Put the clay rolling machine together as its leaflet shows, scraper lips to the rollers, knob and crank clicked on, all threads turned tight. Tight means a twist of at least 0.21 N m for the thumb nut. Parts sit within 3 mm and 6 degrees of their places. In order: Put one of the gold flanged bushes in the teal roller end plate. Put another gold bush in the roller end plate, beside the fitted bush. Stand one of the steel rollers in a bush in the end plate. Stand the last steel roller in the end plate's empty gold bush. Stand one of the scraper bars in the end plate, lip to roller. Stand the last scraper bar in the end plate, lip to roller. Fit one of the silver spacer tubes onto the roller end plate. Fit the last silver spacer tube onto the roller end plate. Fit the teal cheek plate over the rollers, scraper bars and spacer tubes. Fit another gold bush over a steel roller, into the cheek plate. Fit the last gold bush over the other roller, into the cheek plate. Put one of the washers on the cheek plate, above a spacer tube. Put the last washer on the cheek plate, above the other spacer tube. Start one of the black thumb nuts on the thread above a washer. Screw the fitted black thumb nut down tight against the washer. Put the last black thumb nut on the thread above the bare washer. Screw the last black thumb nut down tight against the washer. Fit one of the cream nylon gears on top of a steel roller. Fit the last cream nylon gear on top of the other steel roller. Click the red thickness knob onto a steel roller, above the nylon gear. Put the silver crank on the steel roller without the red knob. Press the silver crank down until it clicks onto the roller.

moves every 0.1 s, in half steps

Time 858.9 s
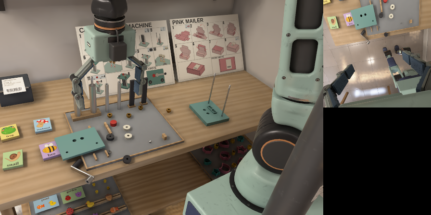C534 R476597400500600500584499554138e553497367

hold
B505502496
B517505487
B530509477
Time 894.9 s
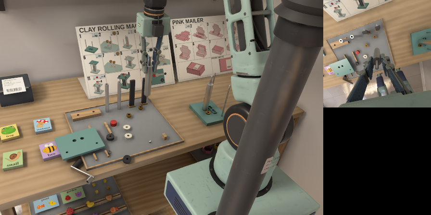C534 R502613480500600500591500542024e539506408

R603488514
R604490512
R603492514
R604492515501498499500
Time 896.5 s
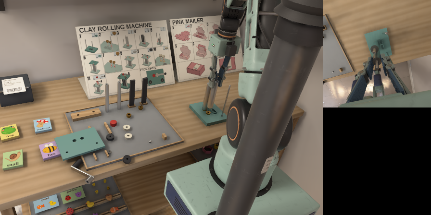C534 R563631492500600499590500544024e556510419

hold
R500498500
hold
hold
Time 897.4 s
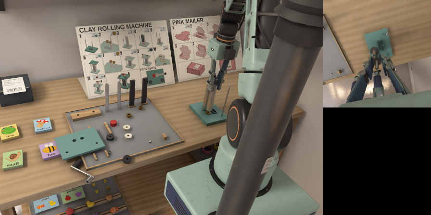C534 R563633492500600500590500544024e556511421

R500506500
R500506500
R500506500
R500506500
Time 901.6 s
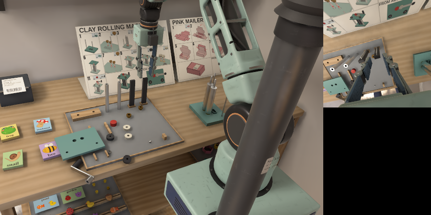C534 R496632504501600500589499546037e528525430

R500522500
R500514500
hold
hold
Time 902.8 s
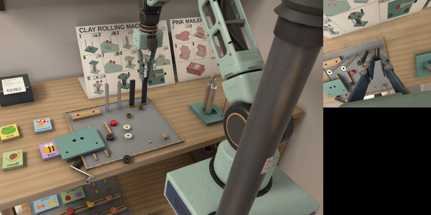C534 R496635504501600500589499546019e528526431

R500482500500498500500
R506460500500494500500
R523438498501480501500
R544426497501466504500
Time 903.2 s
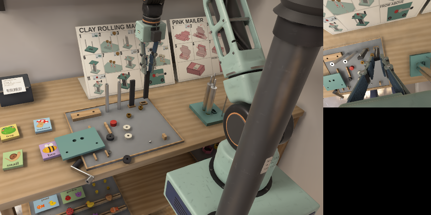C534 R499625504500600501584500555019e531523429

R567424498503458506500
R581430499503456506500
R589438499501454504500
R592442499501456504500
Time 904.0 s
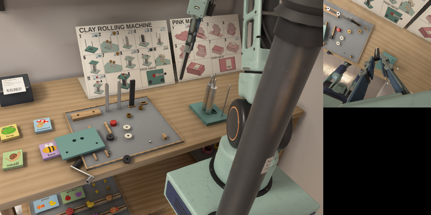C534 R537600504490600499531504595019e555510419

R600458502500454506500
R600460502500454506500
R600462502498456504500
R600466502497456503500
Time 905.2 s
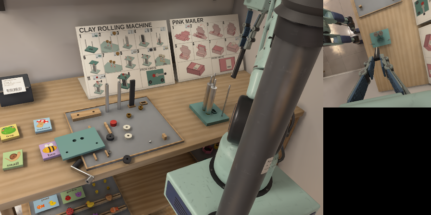C534 R585595503488598485455508589019e578519428

R475598493
R475602493
R475604493
R475602493
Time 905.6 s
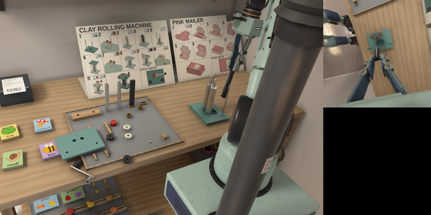C534 R580618502488598484455509589019e577520429

R479584495
R485564495
R492534497
hold
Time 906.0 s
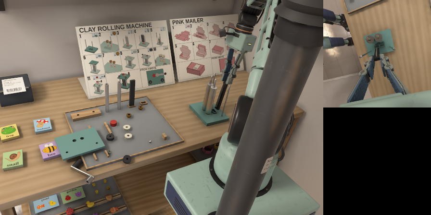C534 R577630501488598485455508589019e577523432

hold
hold
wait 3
R489502494
R479504489
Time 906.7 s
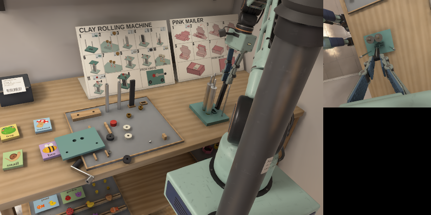C534 R576630501488598485455508589019e577522432

R483504491
R493504495
R499506499
R500506500
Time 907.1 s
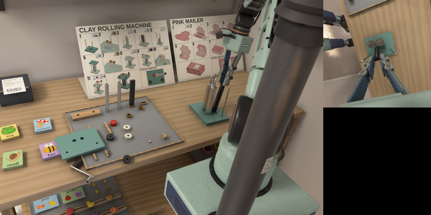C534 R574631499488598485455508589019e576522431

R501504504
R503500506
R501500504
R500502503
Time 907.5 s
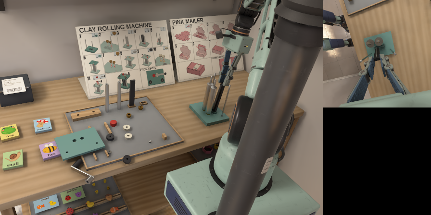C534 R574631500488598484455509589019e576523432

R500504500
R499504499503500500500
R495500494507502496500
R488498490510502490500
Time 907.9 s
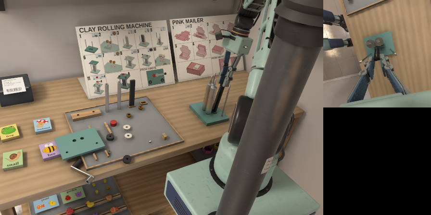C534 R574632499489598486456507589019e575521431

R484498485513500488500
R485500484513500488500
R486500483513500491500
R488500484512500492500
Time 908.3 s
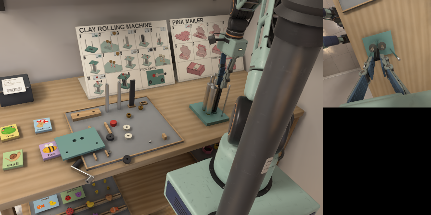C534 R570632496498600496456502590019e570514424

R492502491507500493500
R496504498
R500504500
hold
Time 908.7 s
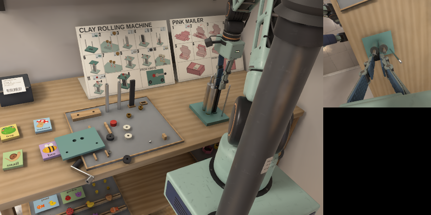C534 R569632495501600500456501590019e568512422

hold
hold
R500500500499500501510
R500500500499500501507
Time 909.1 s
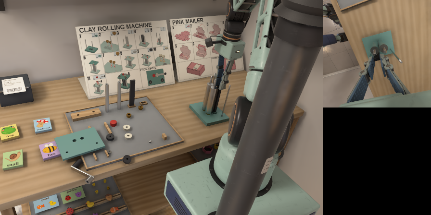C534 R569632495500600500456501590021e568512422

hold
hold
hold
hold
R500472500
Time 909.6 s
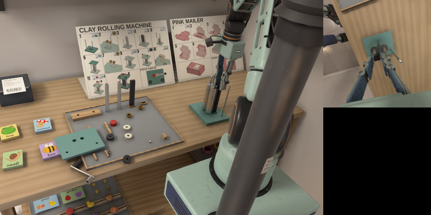C534 R569632495500600499456501590026e568512422

R499442499500502500500
R494430497500506500500
R486436497500512500510
R457452501500526500500
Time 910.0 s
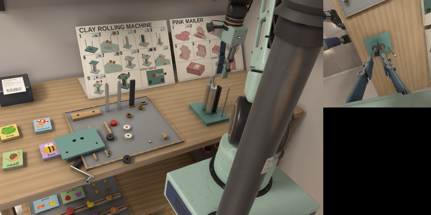C534 R568619494500600500460500592027e566508416

R426470500500540500500
R405484501500546500500
R395492502499550501500
R392498502499552501500
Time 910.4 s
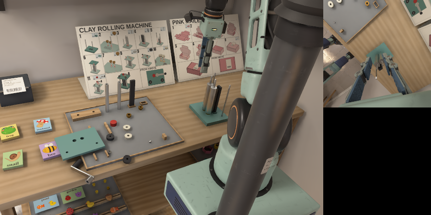C534 R546614495500600500498500600036e558507415

R392504502500554500500
R391508500500554500500
R390510502500554500500
R391514503499552501500
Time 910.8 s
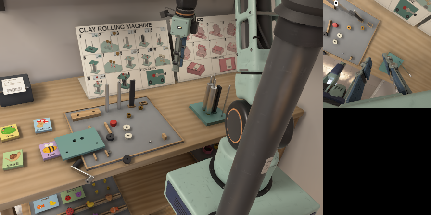C534 R522616495501600500537500593036e548510418

R390516502501552501500
R391520503501552501500
R389524504501554501500
R391532506500554500500
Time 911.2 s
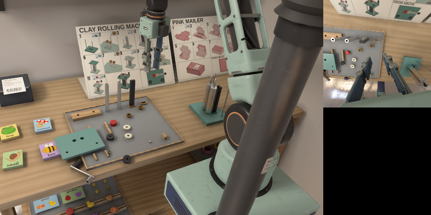C534 R498621496501600500570499571036e536515422

R399538506500550500500
R423544506501542501500
R453544505501534501500
R479528503501520501500
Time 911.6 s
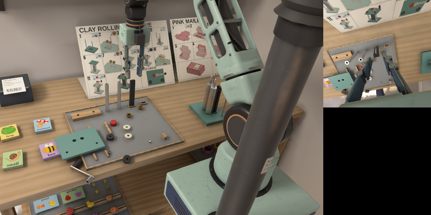C534 R484630497502600499588499548036e524524427

hold
hold
hold
hold
R500506500500502500500
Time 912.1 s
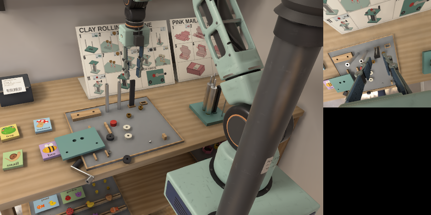C534 R483630498501600500588499547036e523525427

R500514500
R500520500500502500500
R500520500
R500514500
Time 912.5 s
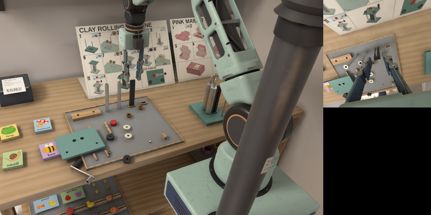C534 R484634498501600500589499546036e523526428

hold
hold
R500498500500500500464
hold
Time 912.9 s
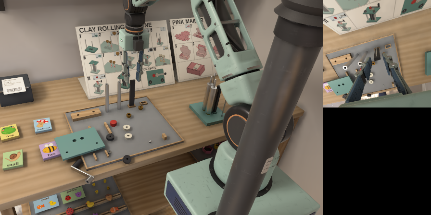C534 R483634498501600500589499546035e523526428

hold
hold
hold
hold
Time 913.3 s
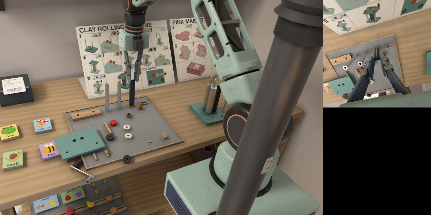C534 R483634498501600500589499546019e523526428

hold
hold
R500482500500498500500
R506462500500494500500
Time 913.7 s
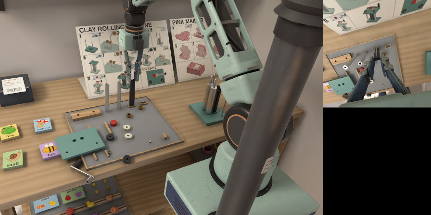C534 R483633498501600500589499546019e523526428

R525440501501482501500
R547432500504470502500
R571432503504462502500
R585440503504460502500
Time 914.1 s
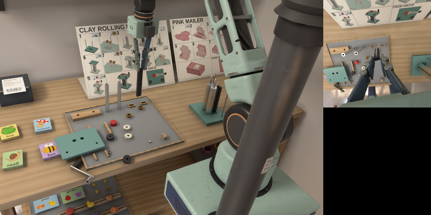C534 R493619498500600503578498563019e531517423

R593448506504458502500
R597452508504458502500
R597456508504460502500
R602460509504458502500
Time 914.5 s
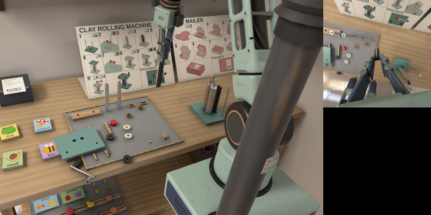C534 R514609499496600506555497584019e544509416

R602462509504458502500
R599466509503458503500
R599468509503458503500
R600470511503460503500
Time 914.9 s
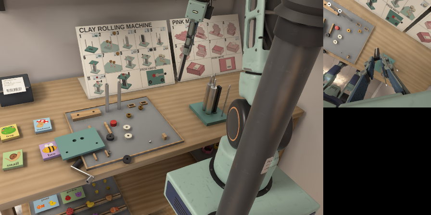C534 R533602501492599507529496596019e555506413

R600472511503460503500
R603474511503458503500
R602476509503458503500
R602478509503458503500
